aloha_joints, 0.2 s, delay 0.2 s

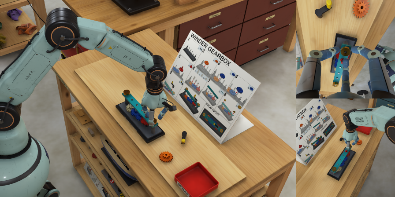R joints 32 27 95 5 52 169, 436 -271 116, 0 0 -100, -92 40 0, 35, tips 0 -26 146, 23 13 146, -21 12 146. Torso joints 279. Base. Camera -288 -1022 1222, 49 53 -69, 75 -66 2
[0.553, 0.478, 1.652, 0.096, 0.900, 2.941, 0.25, 0.000, -0.026, 0.146, 0.023, 0.013, 0.146, -0.021, 0.012, 0.146, 0.279, 0.000, 0.000, 0.000]

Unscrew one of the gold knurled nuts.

[0.550, 0.496, 1.651, 0.093, 0.891, 2.949, 0.25, 0.000, -0.026, 0.146, 0.023, 0.013, 0.146, -0.022, 0.012, 0.146, 0.279, 0.000, 0.000, 0.000]
